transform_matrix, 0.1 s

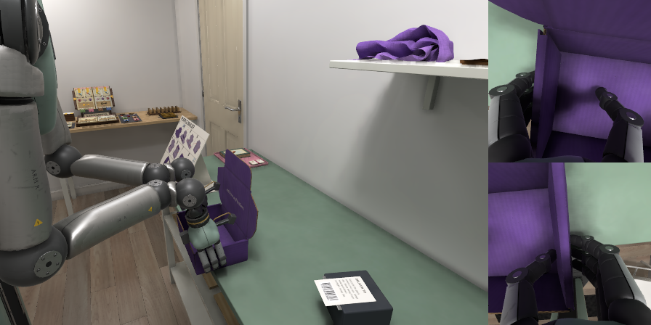R 407 -118 29, 22 -2 -98, -13 -99 -1, 19, tips 0 -28 144, 23 9 146, 0 8 146, -23 8 146. L 475 78 25, 31 5 -95, -7 -99 -7, 84, tips 0 52 145, 23 -50 147, 0 -50 147, -23 -50 147. Base. Camera 133 -746 591, 48 80 -36, 85 -52 -1
right matrix: 0.968 -0.132 0.216 0.407 -0.130 -0.991 -0.021 -0.118 0.216 -0.008 -0.976 0.029; gripper: 0.019; thumb: 0.000 -0.028 0.144; index: 0.023 0.009 0.146; middle: 0.000 0.008 0.146; ring: -0.023 0.008 0.146
left matrix: 0.947 -0.068 0.313 0.475 -0.088 -0.995 0.050 0.078 0.308 -0.075 -0.949 0.025; gripper: 0.084; thumb: 0.000 0.052 0.145; index: 0.023 -0.050 0.147; middle: 0.000 -0.050 0.147; ring: -0.023 -0.050 0.147
base: 0.000 0.000 0.000

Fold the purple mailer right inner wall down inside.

right matrix: 0.969 -0.133 0.210 0.406 -0.130 -0.991 -0.026 -0.120 0.211 -0.002 -0.977 0.028; gripper: 0.000; thumb: 0.000 -0.005 0.136; index: 0.023 -0.003 0.141; middle: 0.000 -0.003 0.141; ring: -0.023 -0.002 0.141
left matrix: 0.951 -0.077 0.299 0.471 -0.109 -0.990 0.091 0.078 0.289 -0.119 -0.950 0.011; gripper: 0.089; thumb: 0.000 0.057 0.145
base: 0.000 0.000 0.001
